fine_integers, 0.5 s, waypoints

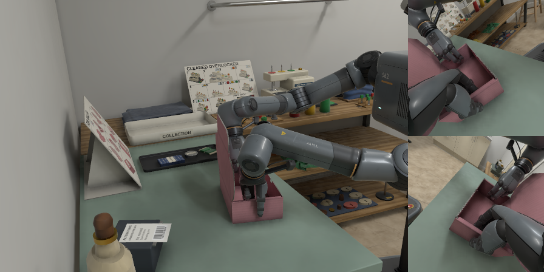R 608 -53 39, -7 -11 -99, 5 99 -12, 6, tips 16 35 123, 24 57 123, 6 58 123, -14 43 54. L 617 161 36, -6 11 -99, 5 99 11, 7, tips 16 -33 124, 24 -56 123, 6 -57 123, -14 -42 53. Base. Camera 865 1033 581, -11 -94 -33, -99 14 -5
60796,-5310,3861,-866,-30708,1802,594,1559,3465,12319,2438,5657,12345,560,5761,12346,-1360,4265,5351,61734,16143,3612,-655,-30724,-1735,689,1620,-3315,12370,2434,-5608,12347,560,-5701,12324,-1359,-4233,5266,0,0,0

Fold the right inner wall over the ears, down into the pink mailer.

60912,-5884,2896,-1152,-31269,712,776,1587,3312,12340,2439,5769,12370,560,5855,12346,-1360,4264,5450,61805,16683,2710,-270,-31133,-714,5,2031,-6462,10960,2335,-4498,11880,560,-4653,11787,-1356,-4259,5692,-13,0,1
